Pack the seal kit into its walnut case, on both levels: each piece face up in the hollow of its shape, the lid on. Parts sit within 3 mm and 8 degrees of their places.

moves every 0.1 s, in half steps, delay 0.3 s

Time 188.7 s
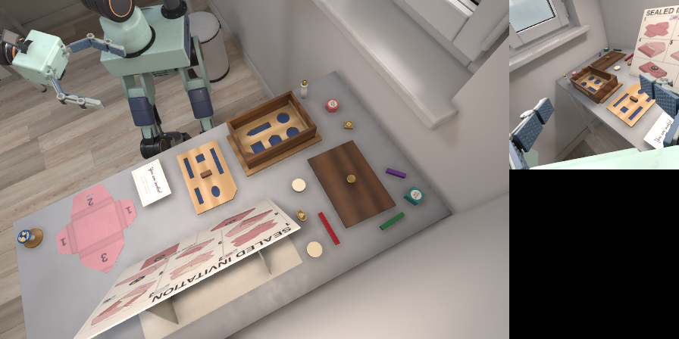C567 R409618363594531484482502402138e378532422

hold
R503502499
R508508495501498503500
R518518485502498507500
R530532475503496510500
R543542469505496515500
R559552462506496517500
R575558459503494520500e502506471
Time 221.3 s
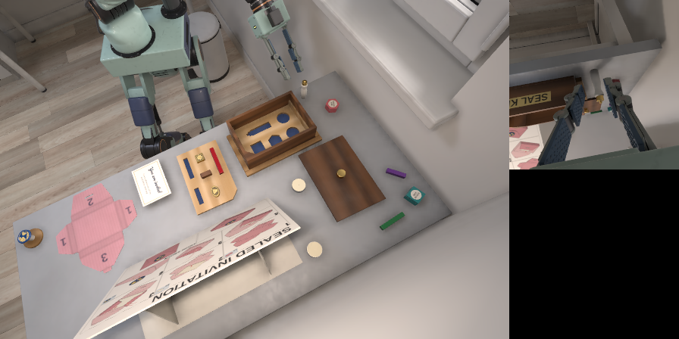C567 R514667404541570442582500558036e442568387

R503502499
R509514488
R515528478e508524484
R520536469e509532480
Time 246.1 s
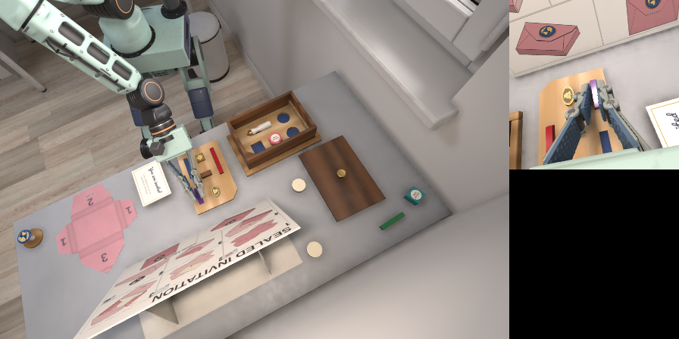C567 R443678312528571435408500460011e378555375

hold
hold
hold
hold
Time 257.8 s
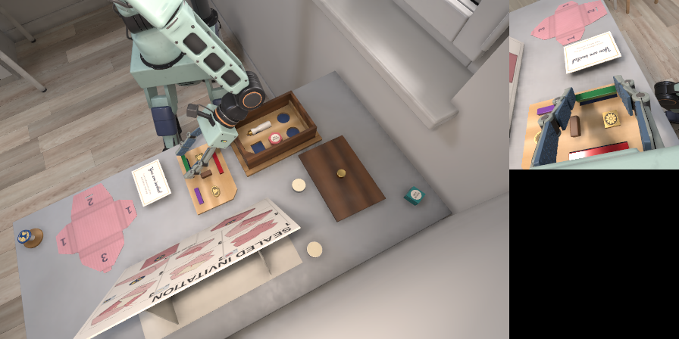C567 R436674333430563467460504592069e439555365

R500510500
R501506504
R502502507
R501502504
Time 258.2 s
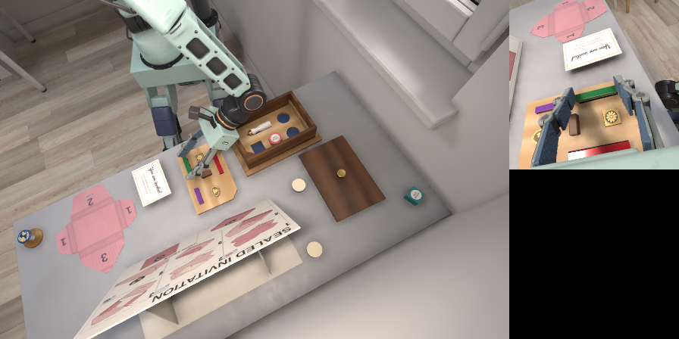C567 R437676333430563467460504592069e440557364

R500504500501500498500
R497506497507500492500
R496506494512500485500
R498502495509500486500
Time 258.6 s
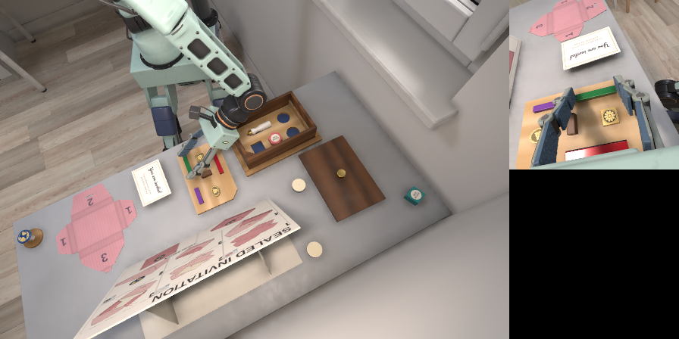C567 R437677333430564467460504592069e441557363

hold
hold
hold
R500500500500500500510
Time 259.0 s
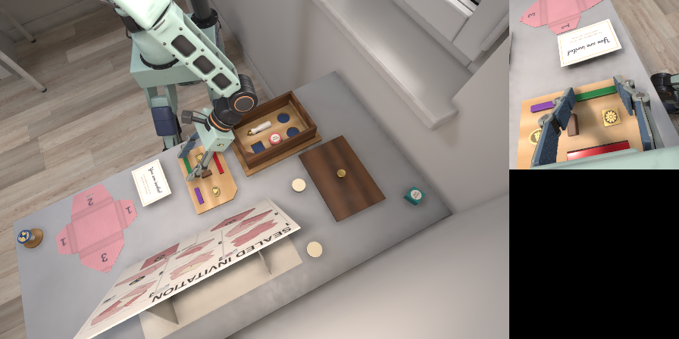C567 R436678332436571471460501592069e435554365

R500500500500500500506
hold
hold
R500496500
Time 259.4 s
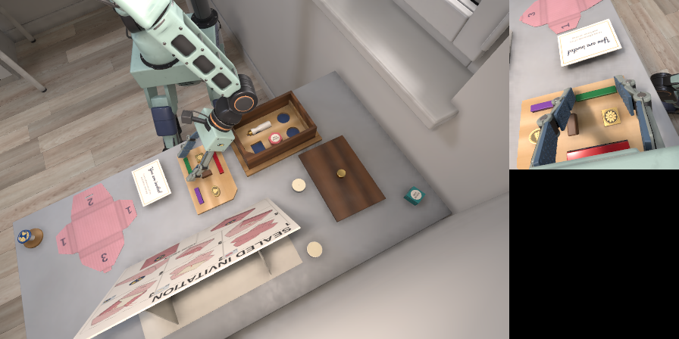C567 R436678332436571471460501592079e435554365

R498478499e488488509
R500454500e480474525
R504430499
R516418497500498500471
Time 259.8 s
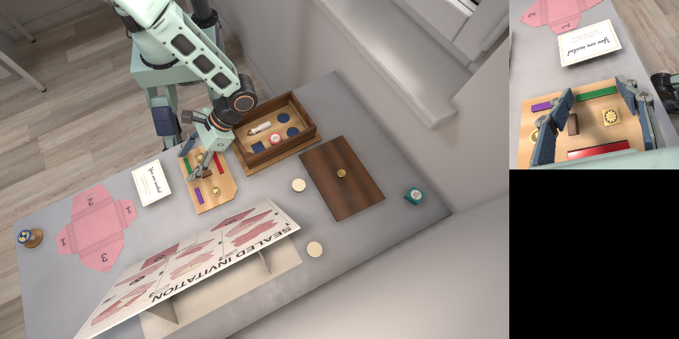C567 R436676332436571471460501592075e434553365

R547426494502492501500
R576446490502486501500
R596476488503482499500
R605498487503480499500
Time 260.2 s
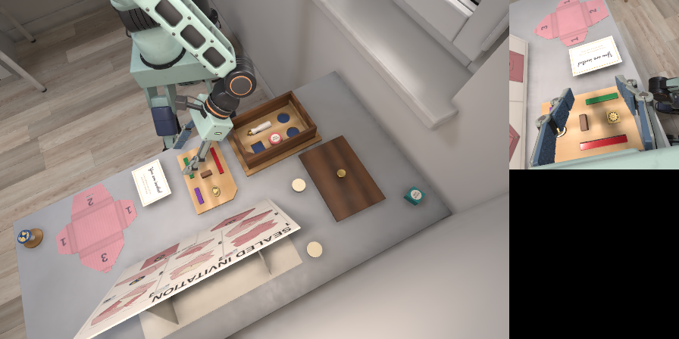C567 R439661332437571470459502591072e430546374

R607508486503478499500e546534468
R609510487501480498500e545536470
R605510487501480496500
R607510486501478496500
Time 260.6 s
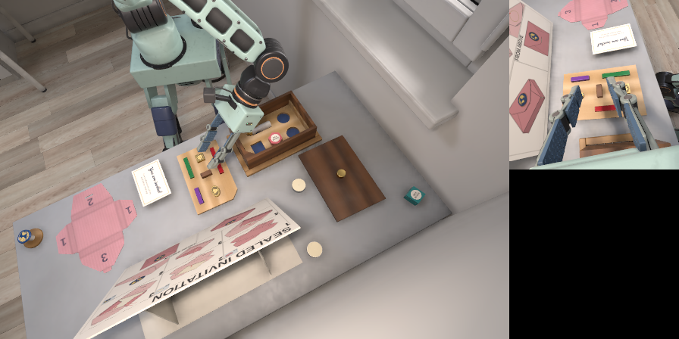C567 R460657329442572463446500584046e436547374

R607508482501478496500
R606510477503478497500
R601510469501478496500
R598510459501478496500
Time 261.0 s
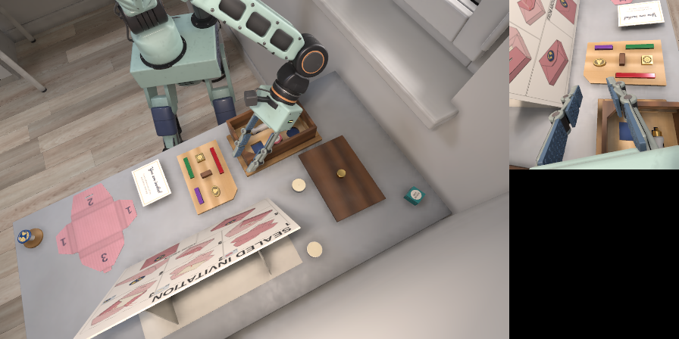C567 R484659326449574456434500575046e447555369

R592508446501478496500e535546481
R582510432501476496500
R564510417501478496500
R551508406502480494500
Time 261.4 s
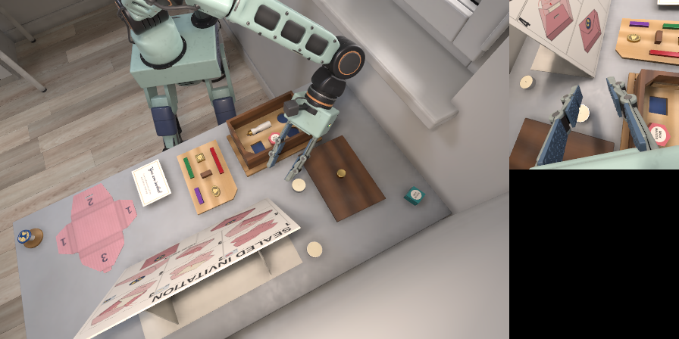C567 R506660319458576450423499564046e458565366

R538508397502482494500
R527508393499482496500
R519514402499484497500
R516520416499486497500
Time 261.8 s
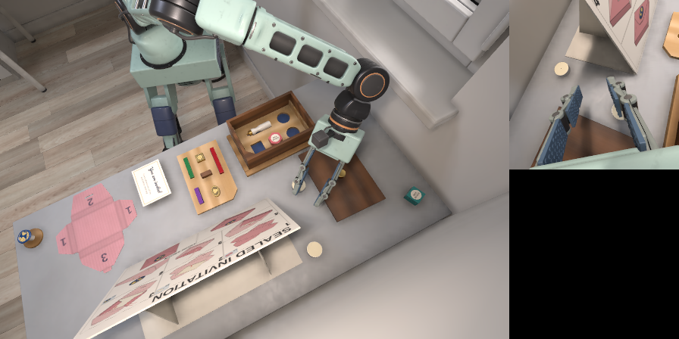C567 R520662301467578446415499552046e464576361

R512530445
R505532470499496497500
R500520487
R498508495498498499500
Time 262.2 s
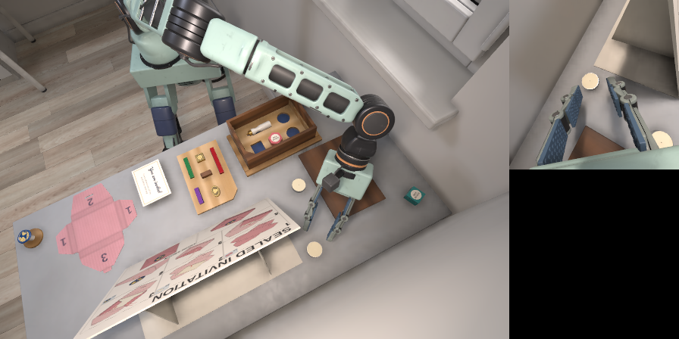C567 R524666282473578444410500543046e466586356

hold
hold
R494516487
R488534474
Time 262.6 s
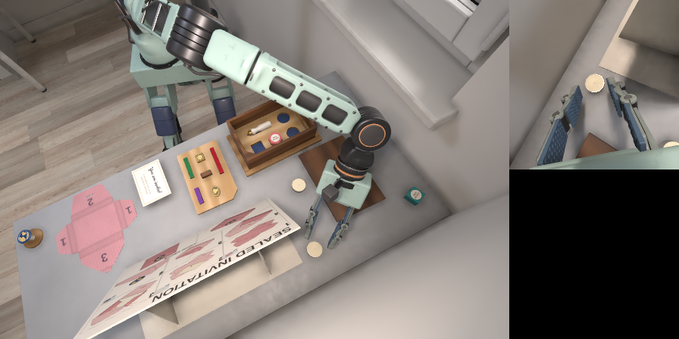C567 R524670279474578443409500542046e467590355

R487538472
R492526480498500499500
R495512490
hold
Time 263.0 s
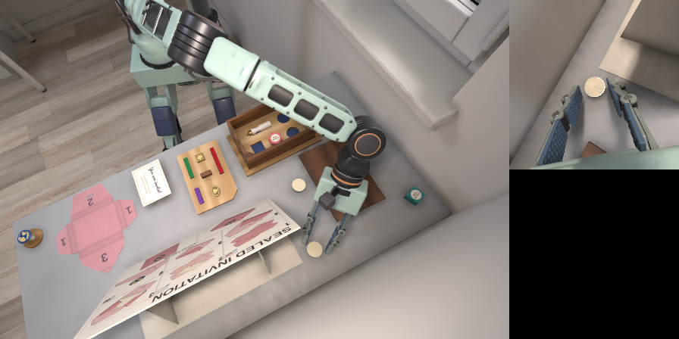C567 R523674276474578443409500542046e467592354

hold
hold
R500500500500500500486
hold
hold
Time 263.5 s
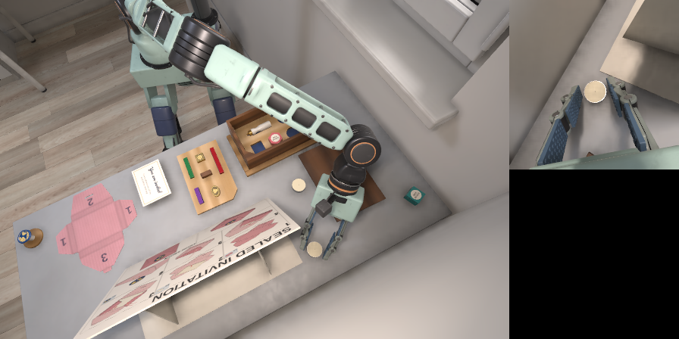C567 R522677274474578442409501542046e466595353

hold
R501498503
R502484507500496500500
R503468516500492500500
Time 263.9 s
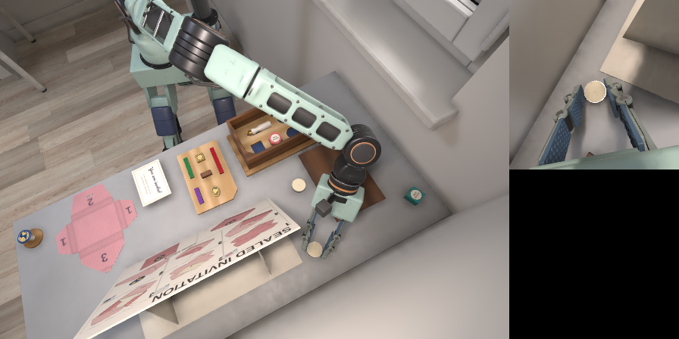C567 R522677274474578442409501542036e466595353

R503460533500482500500
R505464551500474500500
R504470563497468501500
R506478570499464502500
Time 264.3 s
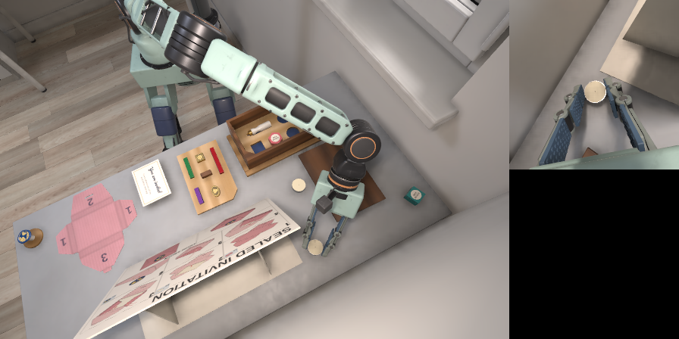C567 R522673275476577441408501539036e465591353

R507480573499462502500
R507480573500462500500
R504482572500464500500e458448523
R501482573499464502500e459452523
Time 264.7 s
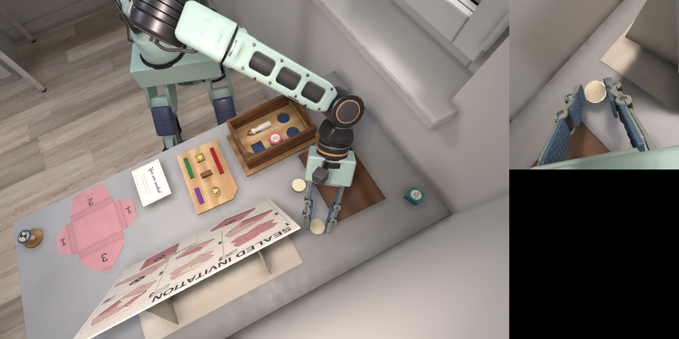C567 R523667288490576436401501516036e456574357

R499482572499462502500
R498482570499462502500
R494482570499464502500
R492482569497464501500
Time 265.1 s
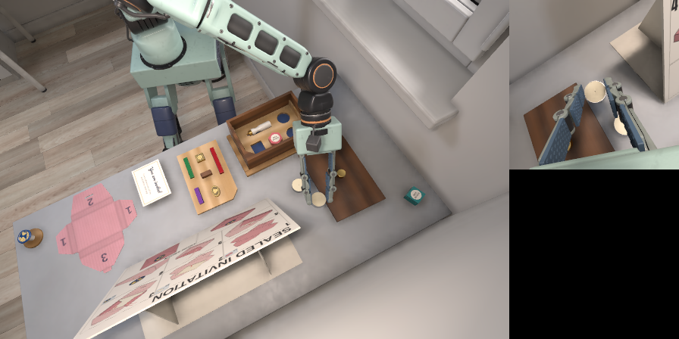C567 R524663305508575435401500487036e447561362

R489482571498462499500
R485482569500462500500
R482482568499464502500
R480482567499464502500
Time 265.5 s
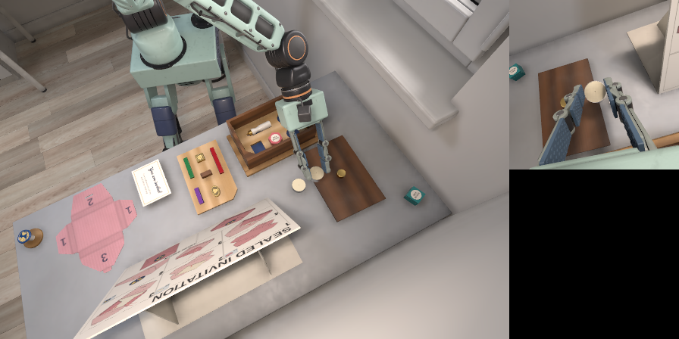C567 R523658322528574439410498456036e436548373

R477482568498462499500
R475482568498462499500
R475486568497462501500e456472556
R475494568499464502500e455484537
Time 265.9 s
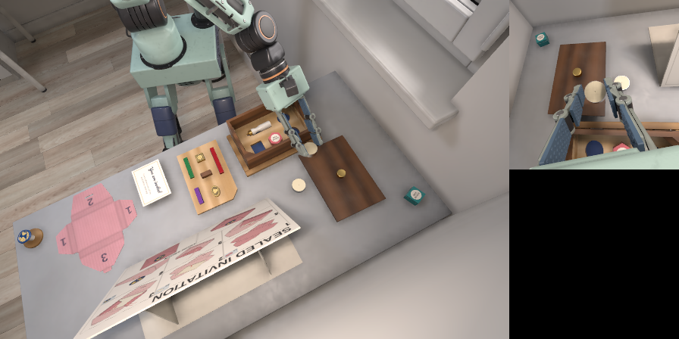C567 R519654338544574449426497433036e426539385

R475520563499464502500e453504483
R477546556500468500500e457528425
R489564534501480498500e478554385
R497572514500492500500e503568382
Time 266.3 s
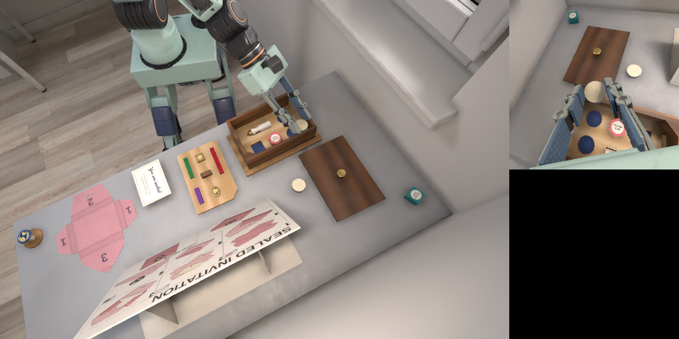C567 R513653353556574462448495415036e417536392

R501566504e516560410
R499546502e517544442
R497524501e510522472
R498508499500500500500e505504493
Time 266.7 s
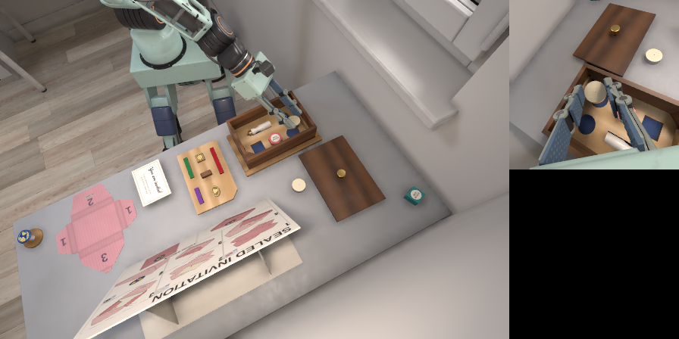C567 R511665359560573469459495409036e414545373

Re501498503
hold
hold
hold
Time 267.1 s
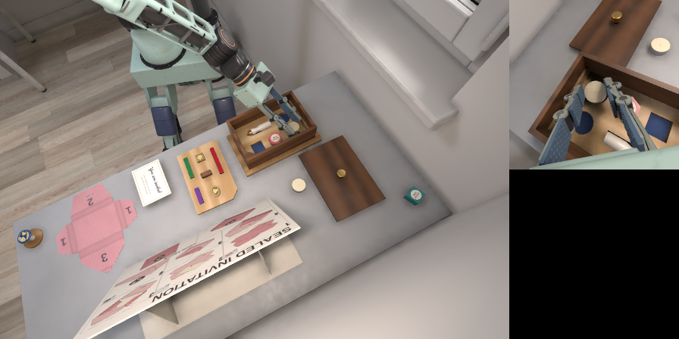C567 R510672360560573469459495409036e417551365

R501504496
R503508492
R502508494
R500506500
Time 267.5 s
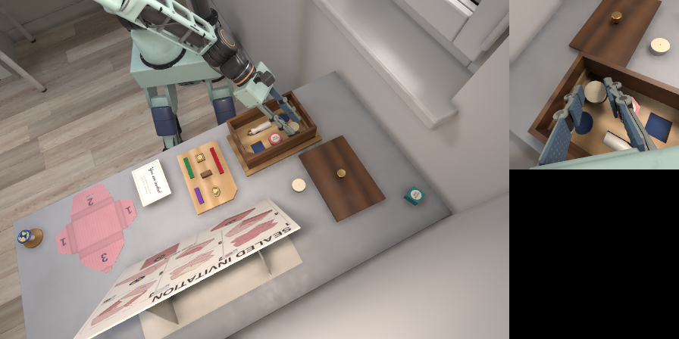C567 R510672359560573469459495409036e417551365

R499508502
R499510502
R499506502
R497502503
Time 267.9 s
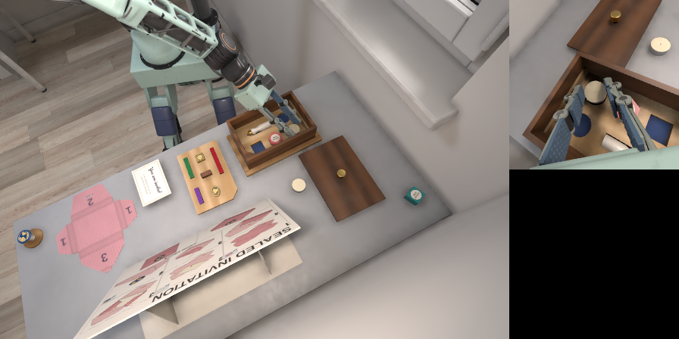C567 R511673359560573469459495409036e417553363

hold
R500504500502500501500
R501510496508500507500
R504510495513500511500
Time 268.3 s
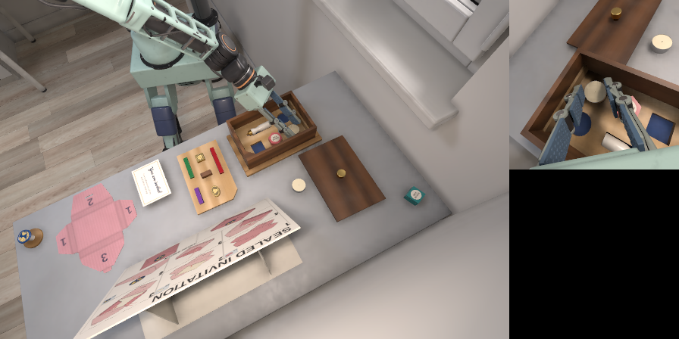C567 R510675359560573469459495409036e417554361

R503504497510500508500
R503500499
hold
hold
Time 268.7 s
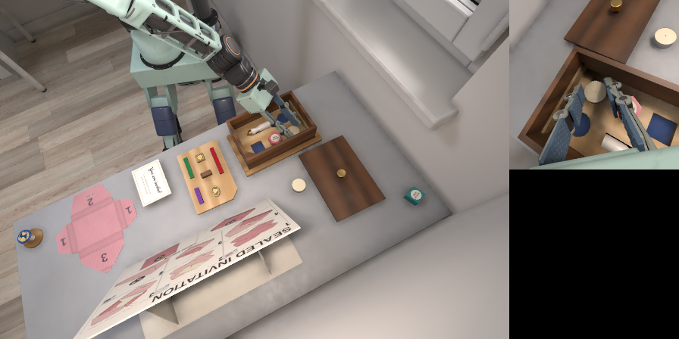C567 R511676358556579474459499409036e420552364

R500500500501500498510
R500500500500500500504
R500498500500500500500
R500482500
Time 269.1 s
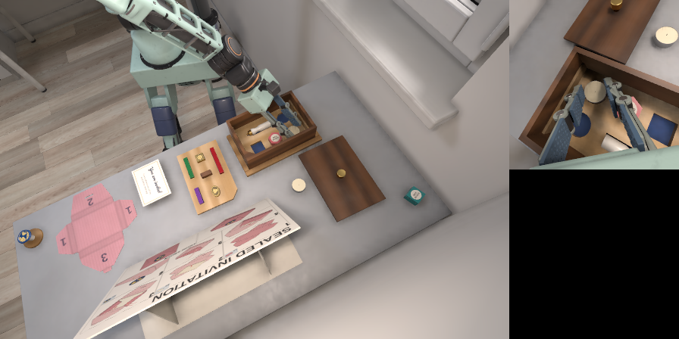C567 R511676358556579474459499409036e420551365

R500464500
R500446500
R500434500
R500428500
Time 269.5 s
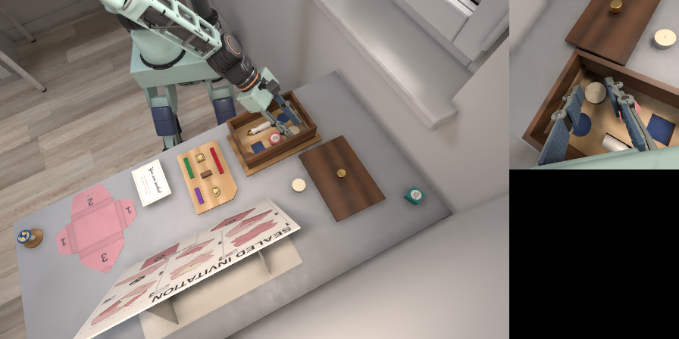C567 R511672358556579474459499409040e419548369

R502430501
R503442499
R503456499
R500476500
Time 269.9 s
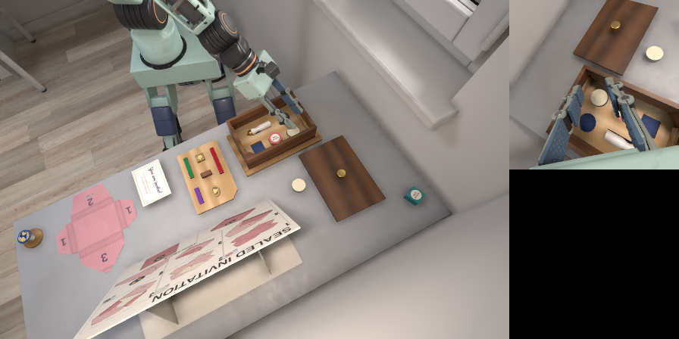C567 R511657358556579474459499409040e417535393

hold
R501500498
hold
hold
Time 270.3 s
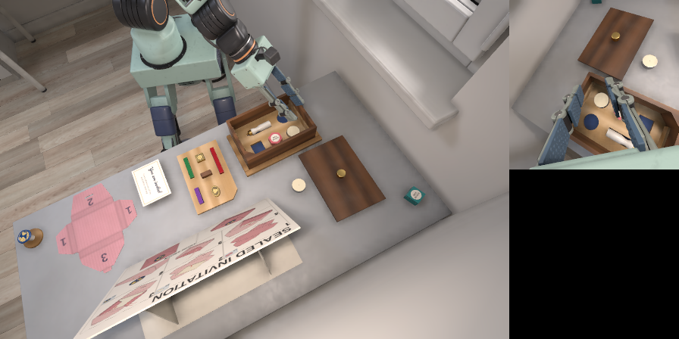C567 R511651358556579474459499409040e418532403

B502497503
B505492509
B509486516
B512480522
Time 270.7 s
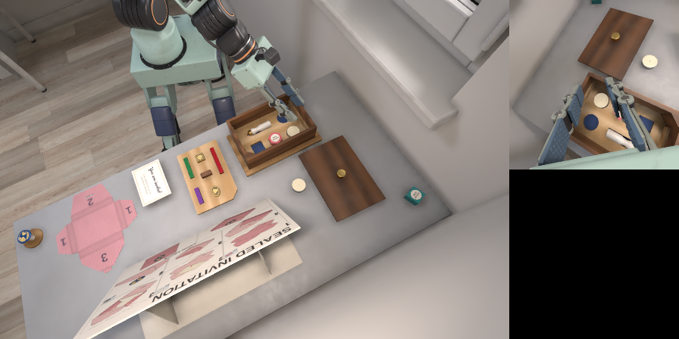C567 R511651358556579474459499409040e418532403

B515475528
B518472532
B521469536
B522467538
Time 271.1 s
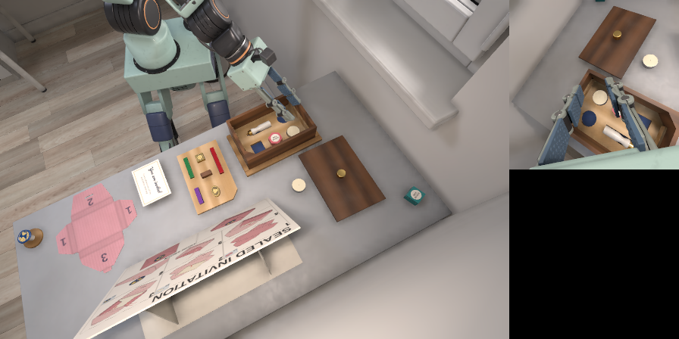C567 R508651359557579477464499407040e414532399

B522466539
B522466539
B523466540
B521469537
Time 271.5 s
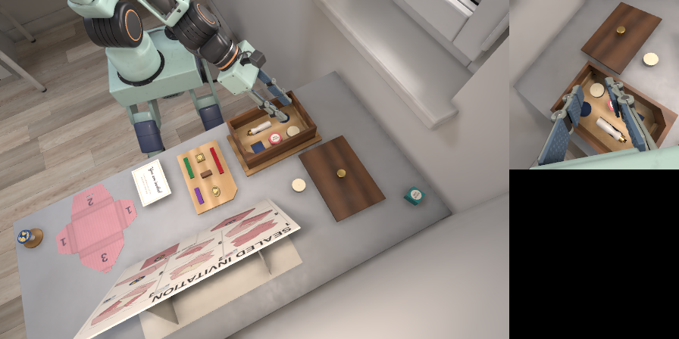C567 R503651359560579484475499403040e405532389

B519471534
B517474530
B514478525
B511483520
